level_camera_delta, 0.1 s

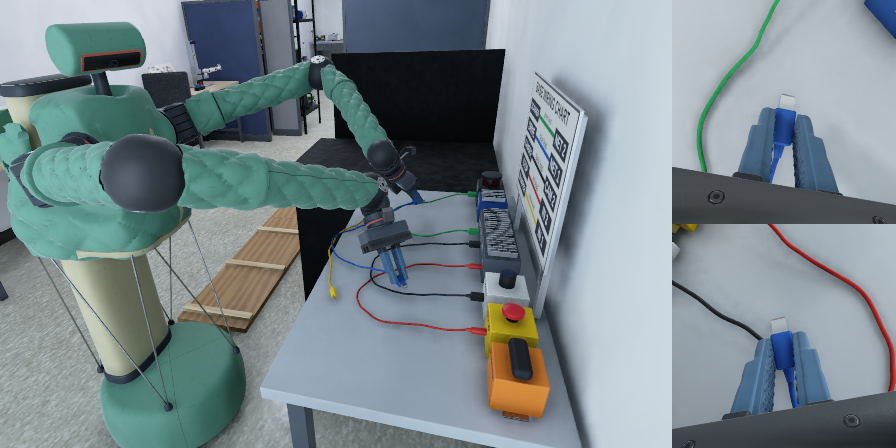R 117 532 759, 27 78 -56, -90 0 -44, 16. L 233 529 1184, 56 79 25, 41 0 -91, 16. Base. Camera 586, -2 46 89, 100 4 0

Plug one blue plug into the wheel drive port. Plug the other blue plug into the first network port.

R533500546500483500484 L523499501500515499484 B500500500
